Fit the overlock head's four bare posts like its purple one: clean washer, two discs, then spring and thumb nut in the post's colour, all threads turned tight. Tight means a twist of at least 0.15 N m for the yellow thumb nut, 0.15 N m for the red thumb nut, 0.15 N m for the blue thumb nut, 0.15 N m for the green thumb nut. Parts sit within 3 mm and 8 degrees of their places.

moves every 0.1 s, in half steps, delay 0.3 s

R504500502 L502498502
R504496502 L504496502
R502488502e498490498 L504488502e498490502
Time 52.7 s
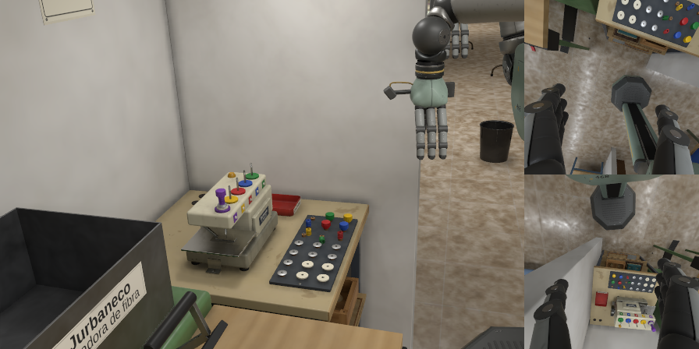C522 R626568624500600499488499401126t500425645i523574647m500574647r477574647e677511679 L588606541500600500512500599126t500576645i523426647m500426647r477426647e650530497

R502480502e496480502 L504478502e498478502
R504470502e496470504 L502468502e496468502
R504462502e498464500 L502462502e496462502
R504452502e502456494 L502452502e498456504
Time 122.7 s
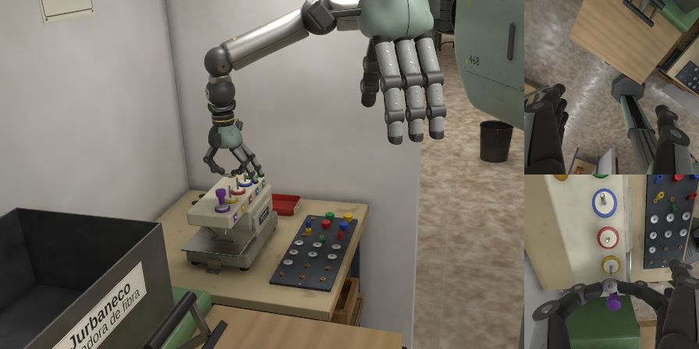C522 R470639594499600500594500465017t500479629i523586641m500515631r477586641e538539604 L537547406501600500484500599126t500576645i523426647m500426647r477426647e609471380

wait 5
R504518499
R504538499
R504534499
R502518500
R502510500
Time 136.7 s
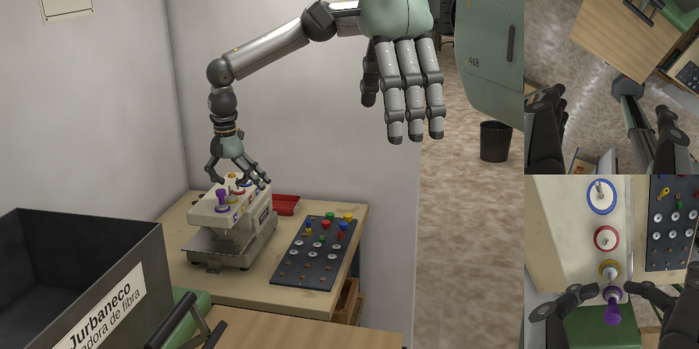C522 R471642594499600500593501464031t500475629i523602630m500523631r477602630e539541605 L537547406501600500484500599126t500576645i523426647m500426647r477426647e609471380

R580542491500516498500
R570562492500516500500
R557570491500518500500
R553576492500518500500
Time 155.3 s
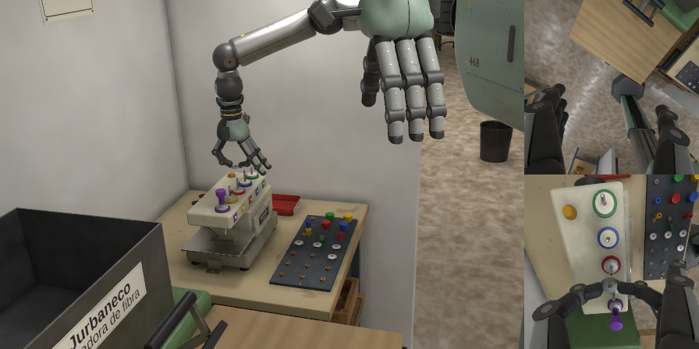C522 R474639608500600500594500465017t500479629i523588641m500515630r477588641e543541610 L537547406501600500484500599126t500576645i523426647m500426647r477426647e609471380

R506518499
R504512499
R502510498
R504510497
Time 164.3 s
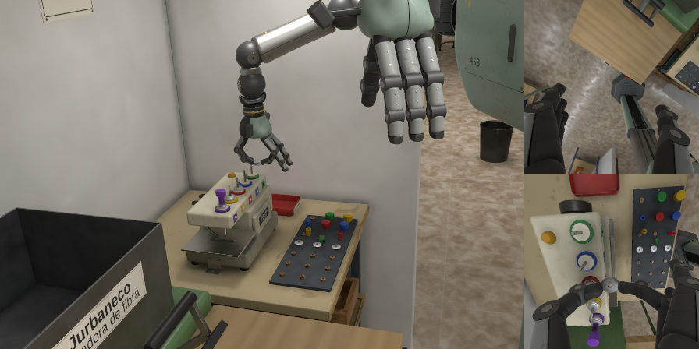C522 R486639617500600500594500467019t500479629i523586641m500516631r477586641e553540620 L537547406501600500484500599126t500576645i523426647m500426647r477426647e609471380

R491498508
R499498504
hold
hold
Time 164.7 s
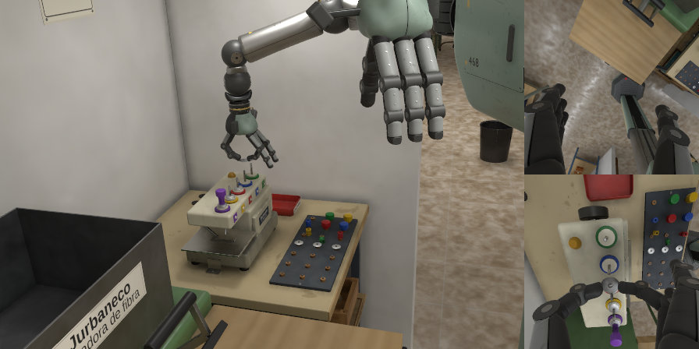C522 R479639622500600500594500466019t500479629i523587640m500516631r477586641e548541615 L537547406501600500484500599126t500576645i523426647m500426647r477426647e609471380

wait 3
R504498497
hold
hold
R504496497
hold
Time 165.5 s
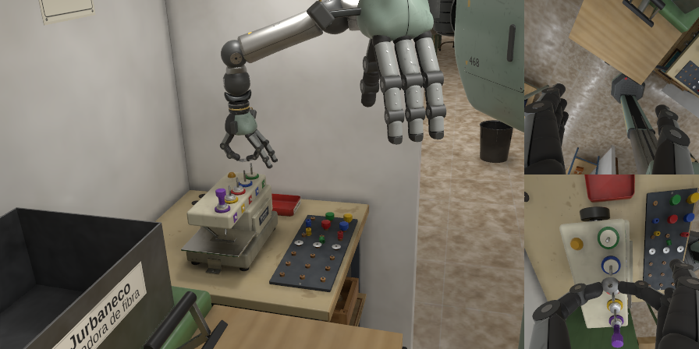C522 R479639622500600500594500466019t500479629i523587640m500516631r477586641e548541615 L537547406501600500484500599126t500576645i523426647m500426647r477426647e609471380

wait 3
R504518497e488502490
R504538497e489514486
R502532498e485516487
R502518498
R502510498
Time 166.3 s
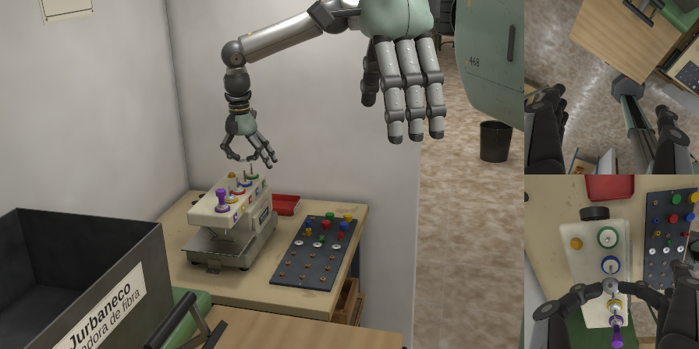C522 R480642622500600500594500465019t500479629i523587640m500516631r477586641e547542614 L537547406501600500484500599126t500576645i523426647m500426647r477426647e609471380

R504510499
R504510499
R504514497
R502518498
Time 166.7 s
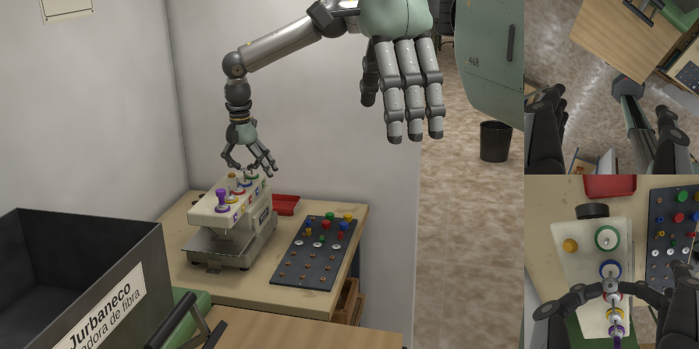C522 R479647622500600500594500466019t500479629i523587640m500516631r477586641e546544613 L537547406501600500484500599126t500576645i523426647m500426647r477426647e609471380

R502520498
R504520497
R504518499t500502499m500496498
R504512499t500501500m500499500
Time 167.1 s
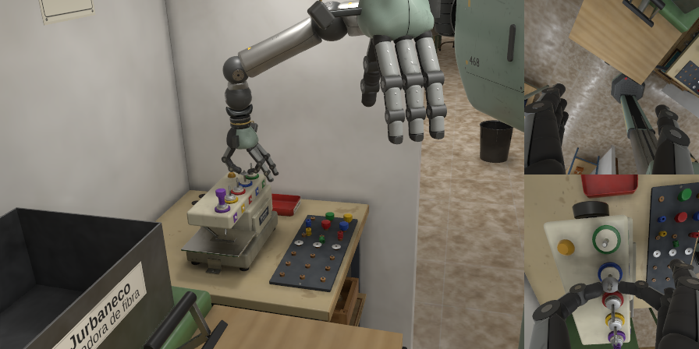C522 R479651622500600500594500465019t500479629i523587640m500516631r477586641e545546612 L537547406501600500484500599126t500576645i523426647m500426647r477426647e609471380

R504508497t500499500m500501500
R502502498
R502500498t500498500m500502500
Rt500497500i500505497m500505500r500505497
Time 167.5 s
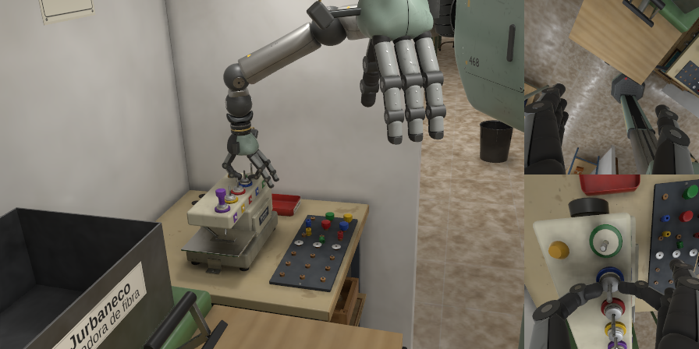C522 R479655622500600500594500466019t500479629i523587640m500516631r477586641e545548611 L537547406501600500484500599126t500576645i523426647m500426647r477426647e609471380

R504498499t500495500i500510494m500507500r500511493
Rt500497500i500512492r500512492
Ri500510492r500510493
Ri500507494r500506495
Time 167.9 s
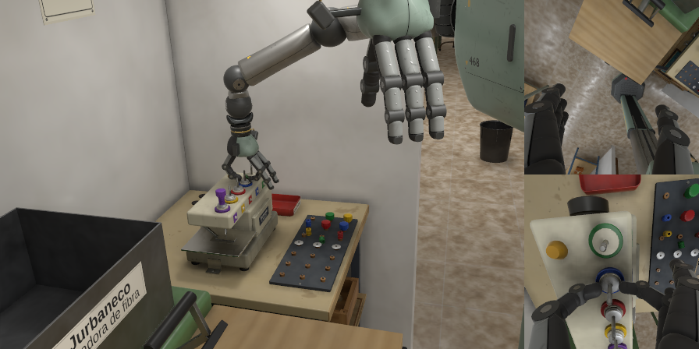C522 R479656622500600500594500466023t500477629i523589639m500519631r477588640e544548611 L537547406501600500484500599126t500576645i523426647m500426647r477426647e609471380

R502490498r500504496
R502476498r500503497
R504456499
R504434499i500501499r500502498
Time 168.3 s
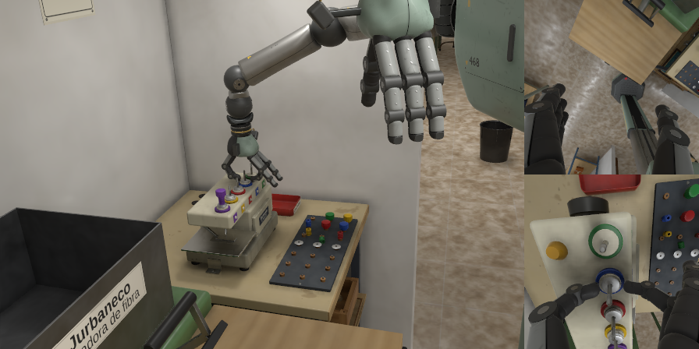C522 R479655622500600500594500466031t500475629i523600631m500523631r477600632e544548611 L537547406501600500484500599126t500576645i523426647m500426647r477426647e609471380

R519430492500498500500
R547444479500492500500
R571472466500486500500
R578506462500482500500
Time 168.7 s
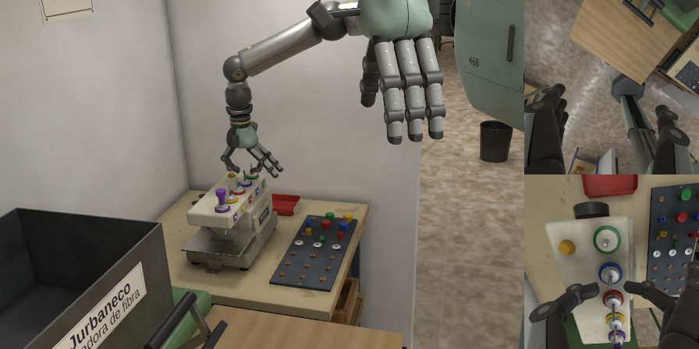C522 R479645621499600500594501466031t500475629i523602629m500524631r477602629e548541616 L537547406501600500484500599126t500576645i523426647m500426647r477426647e609471380

R574538463498482498500
R566560465498482498500
R553570471500484500500
R548578476500484500500
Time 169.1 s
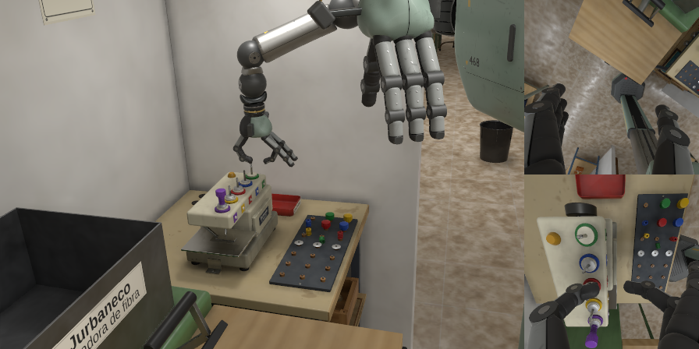C522 R494642615499600501597501476031t500475629i523602629m500524631r477603629e561540626 L537547406501600500484500599126t500576645i523426647m500426647r477426647e609471380

R546582477498482500500
R542580477498482500500e488522490
R543582479500484500500
R539582480500484500500
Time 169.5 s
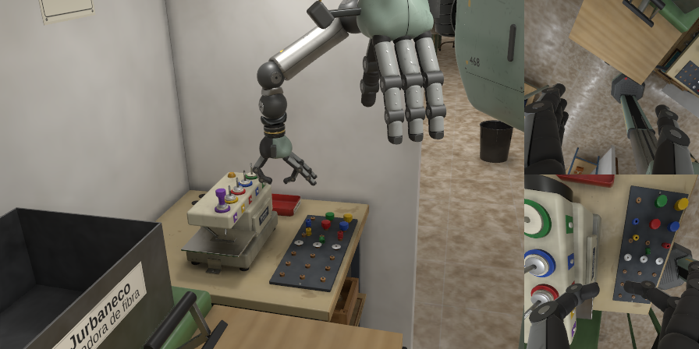C522 R505659609500600500599500489031t500475629i523602629m500524631r477603629e563545626 L537547406501600500484500599126t500576645i523426647m500426647r477426647e608471380

R533580483500482500500
R524572487500482502500
R515556493498484502500
R507536497498484500500
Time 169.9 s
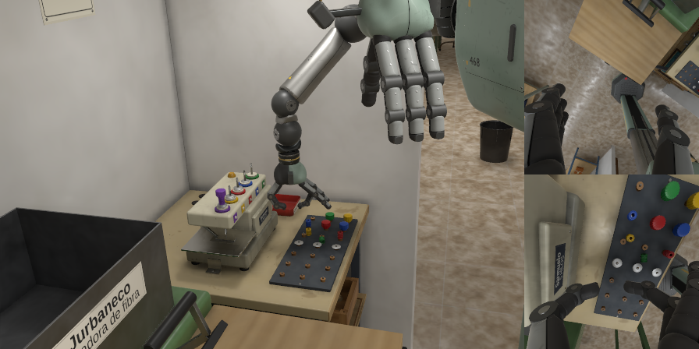C522 R513678604500600500600500502031t500475629i523602629m500524631r477603629e560552623 L537547406501600500484500599126t500576645i523426647m500426647r477426647e609471380

R502522500500486500500
R502512498
R504506499
hold
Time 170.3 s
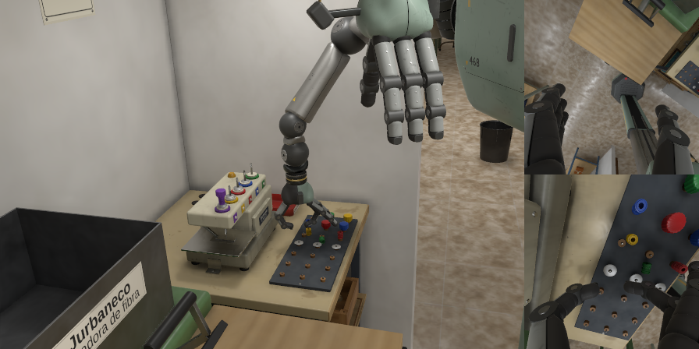C522 R516689603500600500599500515031t500475629i523602629m500524631r477603629e557557620 L537547406501600500484500599126t500576645i523426647m500426647r477426647e609471380

hold
hold
hold
hold
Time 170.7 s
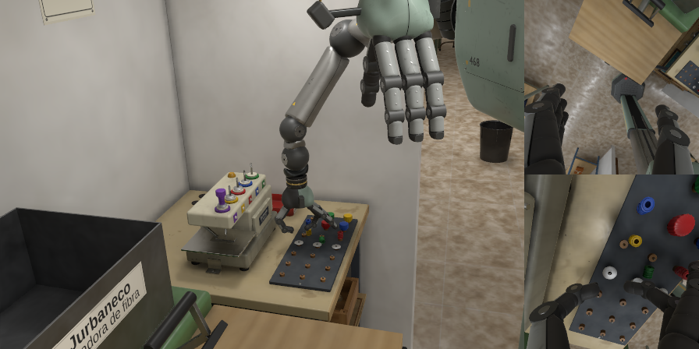C522 R516690603500600500599500516031t500475629i523602629m500524631r477603629e557558619 L537547406501600500484500599126t500576645i523426647m500426647r477426647e609471380

R500498500
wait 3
R502510500
R502524498
R502530498
R502528500
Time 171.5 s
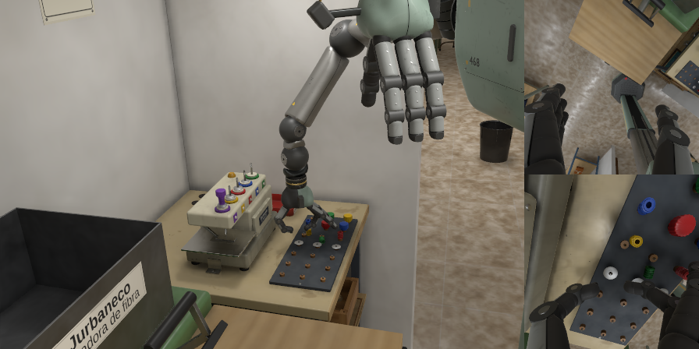C522 R515691603500600500599500516031t500475629i523602629m500524631r477603629e557558619 L537547406501600500484500599126t500576645i523426647m500426647r477426647e609471380

R502524498
R502518500t500502500m500498500
R502510500t500505500m500494500
R504506499
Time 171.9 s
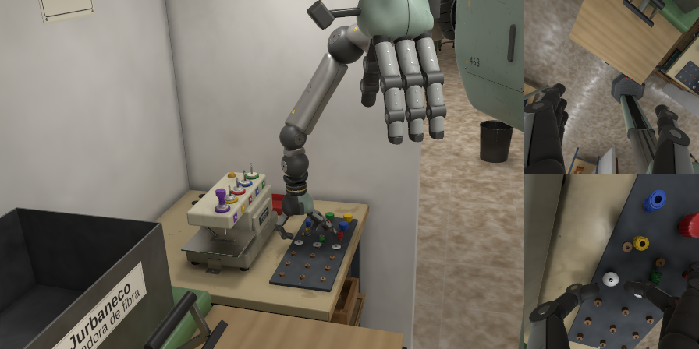C522 R515697603500600500599500516031t500475629i523602629m500524631r477603629e555563616 L537547406501600500484500599126t500576645i523426647m500426647r477426647e609471380

R502502500t500504500m500494500
Rt500503500m500494500
Rt500503500m500494500
Rt500498499m500499499
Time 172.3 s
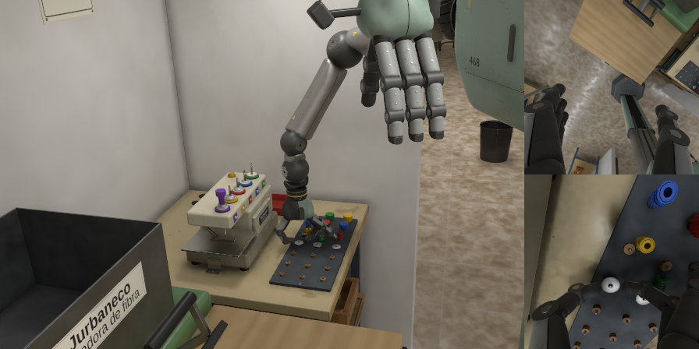C522 R515700603500600500599500516022t500478629i523602629m500519631r477603629e554564615 L537547406501600500484500599126t500576645i523426647m500426647r477426647e609471380

Rt500500498i500499501m500496497r500499501
Rt500502497i500496503m500495496r500496503
Rt500504498i500495504m500494497r500495504
Ri500494505m500494498r500494505
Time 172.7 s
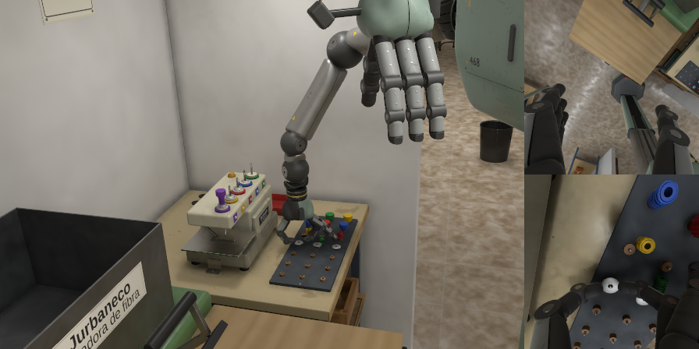C522 R515700603500600500599500516019t500479630i523602629m500516631r477603629e554564615 L537547406501600500484500599126t500576645i523426647m500426647r477426647e609471380

Rt500505498i500494505m500493497r500494505
R502494500i500494505r500494505
R502490500t500504498i500493505m500494497r500493505
R502484500i500493504m500494498r500493504
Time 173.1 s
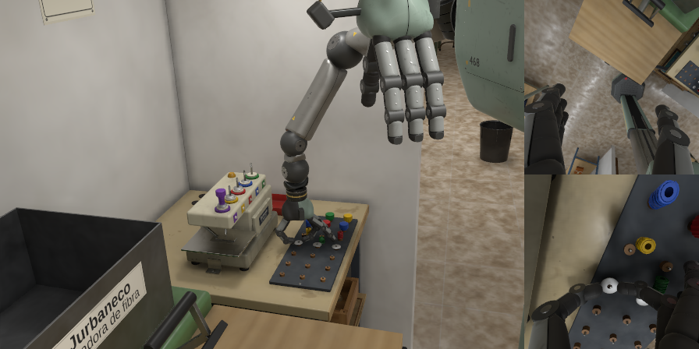C522 R515700603500600500599500516018t500479629i523597633m500514630r477597633e554564615 L537547406501600500484500599126t500576645i523426647m500426647r477426647e609471380

R502478500t500504499i500493504m500495498r500493504
R502468498i500493504r500493504
R502454500t500503499
R498432502500506500500
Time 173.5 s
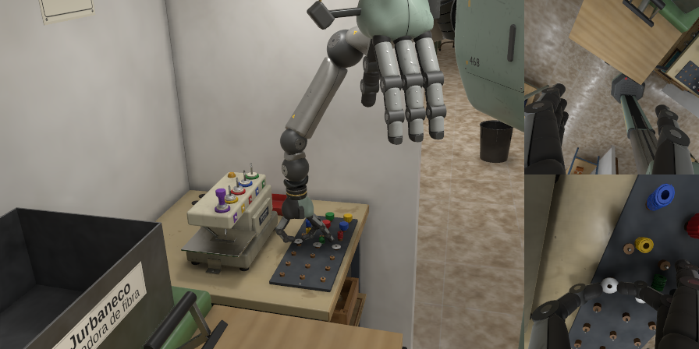C522 R515698603500600500599501516017t500479629i523589639m500514630r477589639e555562616 L537547406501600500484500599126t500576645i523426647m500426647r477426647e609471380

R494410503500514500500i500499501r500499501e520448531
R489400506500518500500i500501500e524446530
R487402507500518500500r500501500e525454526
R485402507500516500500i500501499r500501499
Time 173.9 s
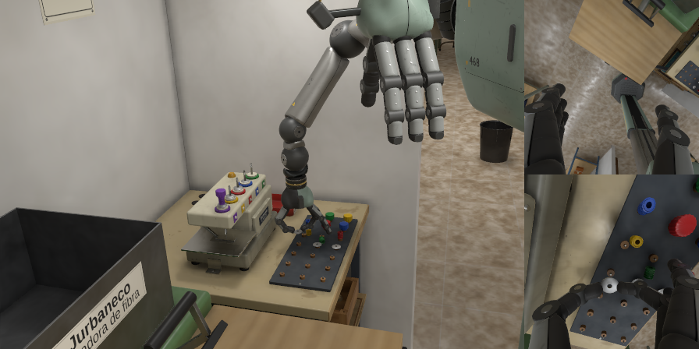C522 R515686604499600500599501513017t500479629i523584642m500514631r477584642e559553622 L537547406501600500484500599126t500576645i523426647m500426647r477426647e609471380

R483402509500516498500
R482402510500518498500
R480406510502518500500
R467410517502516500500
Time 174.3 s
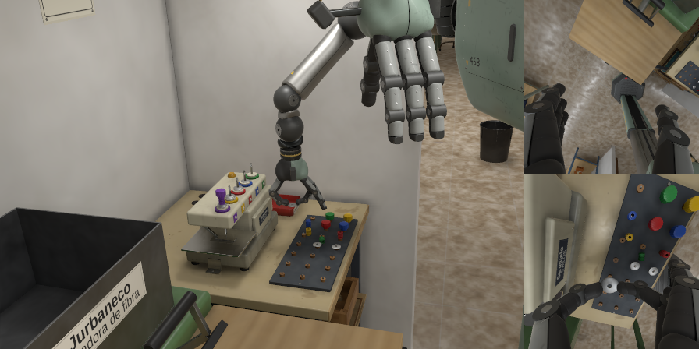C522 R512664605499600500600501500017t500479629i523585642m500514631r477585642e566544628 L537547406501600500484500599126t500576645i523426647m500426647r477426647e608471380

R454424523500516498500
R435442531500518500500
R424464537500518500500
R418484538500516500500
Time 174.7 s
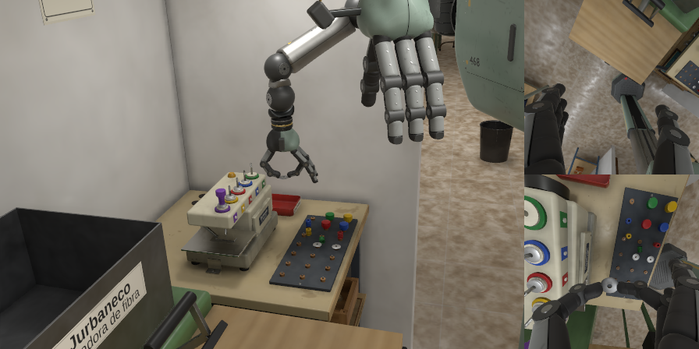C522 R505645609499600500599501487017t500479629i523585641m500514631r477585641e567539629 L537547406501600500484500599126t500576645i523426647m500426647r477426647e608471380

R418498538502516500500e424502446
R439504530502516500500e435502449
R459500520502516502500
R480498512500510502500
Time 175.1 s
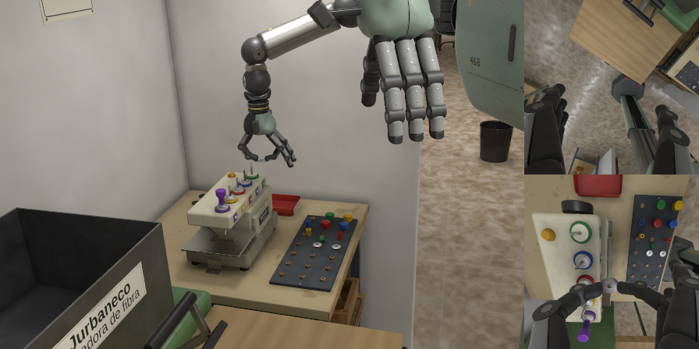C522 R488638617500600499597500474017t500479629i523585641m500514631r477585641e554539621 L537547406501600500484500599126t500576645i523426647m500426647r477426647e608471380

R491498506500504502500
R496498503
hold
hold
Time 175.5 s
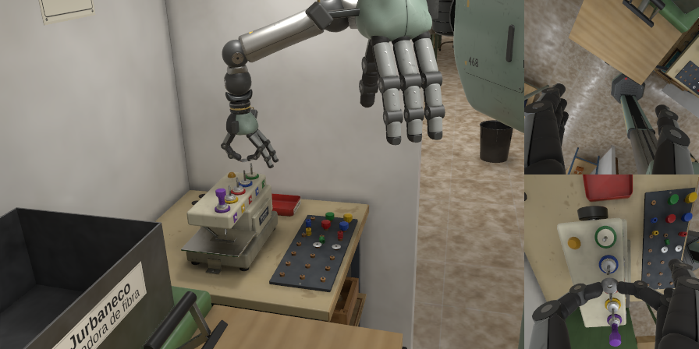C522 R480639622500600499594500465017t500479629i523585641m500514631r477585641e548540616 L537547406501600500484500599126t500576645i523426647m500426647r477426647e609471380

hold
hold
hold
R506496499
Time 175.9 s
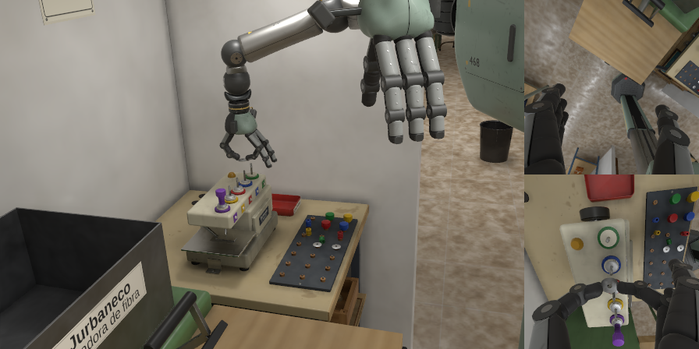C522 R479639622499600500594500465017t500479629i523585641m500514631r477585641e548540615 L537547406501600500484500599126t500576645i523426647m500426647r477426647e609471380

hold
hold
R504498497
hold
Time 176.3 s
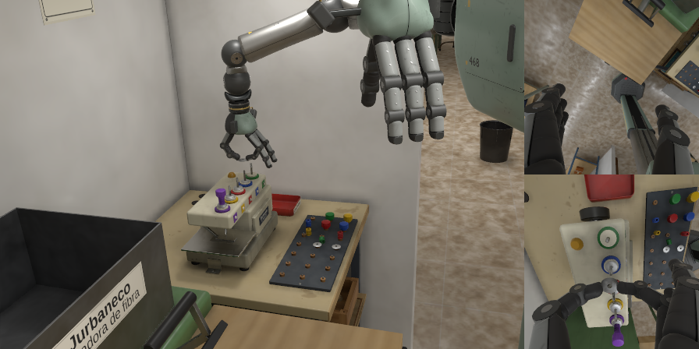C522 R479639622499600500594501465017t500479629i523585641m500514631r477585641e548540616 L537547406501600500484500599126t500576645i523426647m500426647r477426647e609471380

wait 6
R504518497
R504536497
R504532497
R502518498
